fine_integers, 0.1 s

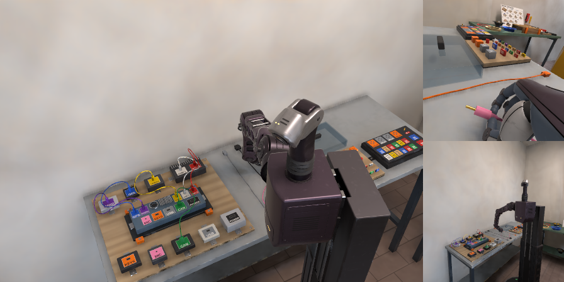R -40 -599 18, -22 -46 -86, -90 43 0, 0, tips 14 31 89, 17 45 91, 5 37 53, -8 34 48, -18 34 43. Base. Camera 279 673 1311, -2 -76 -65, -100 7 -6
-4007,-59950,1825,14188,-22583,3888,0,1430,3079,8939,1730,4478,9106,528,3661,5348,-796,3405,4811,-1802,3428,4342,0,0,0

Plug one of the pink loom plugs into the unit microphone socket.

-2985,-58828,6004,13540,-23275,3857,0,1530,3478,8839,1630,4077,8906,527,3735,5310,-799,3481,4713,-1779,3436,4327,-4,8,2
